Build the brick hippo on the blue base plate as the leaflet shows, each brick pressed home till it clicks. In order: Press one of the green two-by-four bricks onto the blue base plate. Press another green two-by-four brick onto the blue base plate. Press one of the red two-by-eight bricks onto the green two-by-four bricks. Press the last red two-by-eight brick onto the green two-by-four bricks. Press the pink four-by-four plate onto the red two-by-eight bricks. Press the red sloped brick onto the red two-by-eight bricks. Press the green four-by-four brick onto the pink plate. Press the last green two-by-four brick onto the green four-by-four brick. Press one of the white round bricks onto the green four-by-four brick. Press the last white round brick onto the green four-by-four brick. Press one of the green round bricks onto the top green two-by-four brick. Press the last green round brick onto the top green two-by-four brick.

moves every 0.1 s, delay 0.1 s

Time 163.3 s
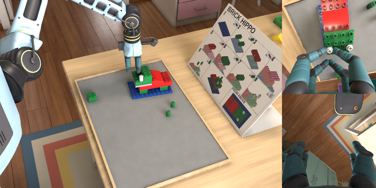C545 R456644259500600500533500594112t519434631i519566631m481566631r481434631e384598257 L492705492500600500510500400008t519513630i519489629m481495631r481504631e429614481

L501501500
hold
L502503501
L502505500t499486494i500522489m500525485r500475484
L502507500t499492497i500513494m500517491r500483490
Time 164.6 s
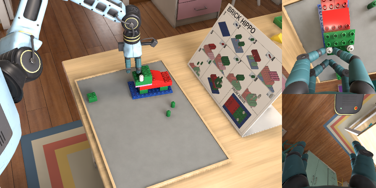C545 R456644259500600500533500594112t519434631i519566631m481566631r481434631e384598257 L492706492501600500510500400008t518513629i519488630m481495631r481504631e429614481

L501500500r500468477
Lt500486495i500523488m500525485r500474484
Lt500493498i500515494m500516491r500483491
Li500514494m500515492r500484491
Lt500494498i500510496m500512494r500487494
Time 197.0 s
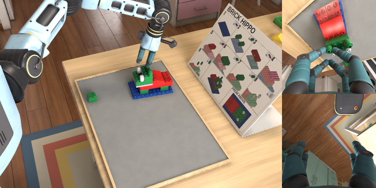C545 R456644259500600500533500594112t519434631i519566631m481566631r481434631e384598257 L502699495474597504484500401010t519513630i519487631m481494630r481505630e446627482

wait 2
L504499499
L504498499
L503496499500501498500
L502496499500501495500
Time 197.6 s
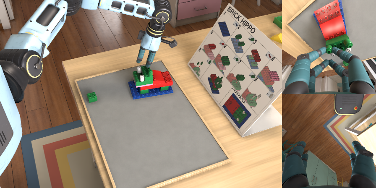C545 R456644259500600500533500594112t519434631i519566631m481566631r481434631e384598257 L502699495474597504484500401009t519513630i519487631m481494630r481505630e446627482

L500498499500500490500
L499501499499500487500
L497502499499500485500
L497503500499500485500
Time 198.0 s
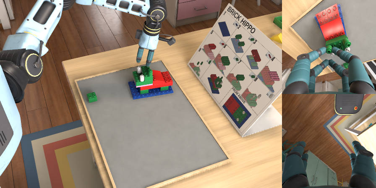C545 R456644259500600500533500594112t519434631i519566631m481566631r481434631e384598257 L502698495484599504483501401009t519513630i519487631m481494630r481505630e441621481

L497503500499500488500
L499503500499500492500
hold
L502502499
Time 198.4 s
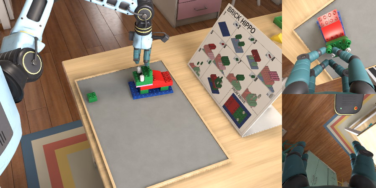C545 R456644259500600500533500594112t519434631i519566631m481566631r481434631e384598257 L501699495499600503484502401009t519513630i519487631m481494630r481505630e434616481

hold
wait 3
L502502500
L502503500
L502504500
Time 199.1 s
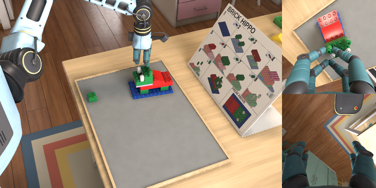C545 R456644259500600500533500594112t519434631i519566631m481566631r481434631e384598257 L501699495500600502484502401009t519513630i519487631m481494630r481505630e434616481

hold
hold
L501502499
hold
hold
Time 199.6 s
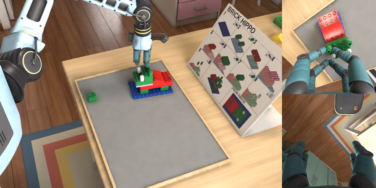C545 R456644259500600500533500594112t519434631i519566631m481566631r481434631e384598257 L501700495500600502484502401009t519513630i519487631m481494630r481505630e434616481

L502501499t499487495i500524488m500521488r500479488
Lt499484493i500528485m500525485r500475484
L502502499t500483492i500528484m500525484r500474483
L502503499i500528484
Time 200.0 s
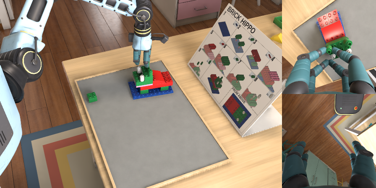C545 R456644259500600500533500594112t519434631i519566631m481566631r481434631e384598257 L501700495500600502484502401009t518513630i519487631m481494630r481504630e434616481

L502505499m500525484
L502506499
L502507499
L502507499
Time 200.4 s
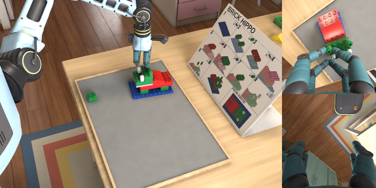C545 R456644259500600500533500594112t519434631i519566631m481566631r481434631e384598257 L501701495500600502484502401009t519513630i519487631m481494630r481504630e434617482

L502506499
hold
L502502499
L502499499
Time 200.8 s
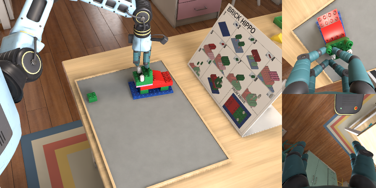C545 R456644259500600500533500594112t519434631i519566631m481566631r481434631e384598257 L501701495501600502484503401009t519513630i519487631m481494630r481504630e434617482

hold
L502499499
hold
hold
hold
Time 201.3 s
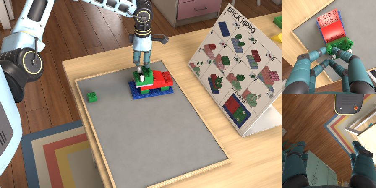C545 R456644259500600500533500594112t519434631i519566631m481566631r481434631e384598257 L501701495500600502484502401009t519513630i519487631m481494630r481504630e434617481

hold
Lt500487495i500522489m500520489r500480488
L502499499t500496499i500508497m500507497r500493497
Lt500501500i500499500m500499500r500501500
L501496501t500503500i500497500m500497500r500503500
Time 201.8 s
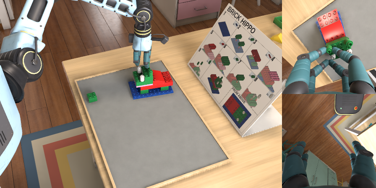C545 R456644259500600500533500594112t519434631i519566631m481566631r481434631e384598257 L501701495500600502484502401010t519514631i519487631m481494631r481505631e434617481

L500482507t500504500i500495500m500495500r500505500
L499466515t500508500i500492500m500488500r500513500
L498457530499500500500t500508500i500495500
L496458542t500502500r500510500
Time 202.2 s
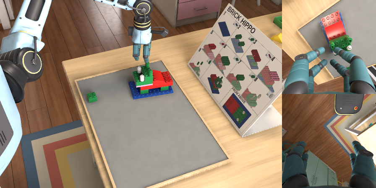C545 R456644259500600500533500594112t519434631i519566631m481566631r481434631e384598257 L500693498500600502484502401023t519520631i519481631m481486631r481513631e433615481

L496471545m500496500
L496485538499500501500m500498500
L498496523
hold
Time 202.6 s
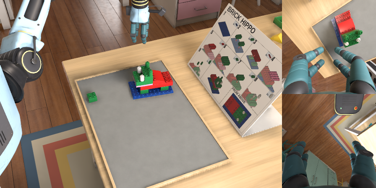C545 R456644259500600500533500594112t519434631i519566631m481566631r481434631e384598257 L499683513500600500484500401025t519521631i519479631m481480631r481520631e432615481

hold
hold
hold
hold
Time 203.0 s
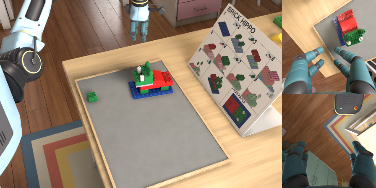C545 R456644259500600500533500594112t519434631i519566631m481566631r481434631e384598257 L498683514500600500484500401025t519521631i519479631m481480631r481520631e433616482

hold
hold
hold
hold
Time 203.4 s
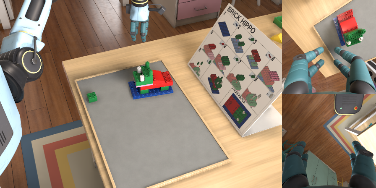C545 R456644259500600500533500594112t519434631i519566631m481566631r481434631e384598257 L498683514500600500484500401025t519521631i519479631m481480631r481520631e433616482

hold
hold
hold
hold
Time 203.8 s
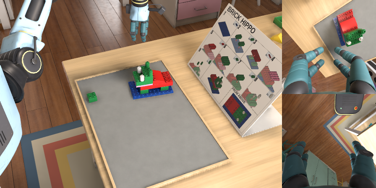C545 R456644259500600500533500594112t519434631i519566631m481566631r481434631e384598257 L498683514500600500484500401025t519521631i519479631m481480631r481520631e433616482

done
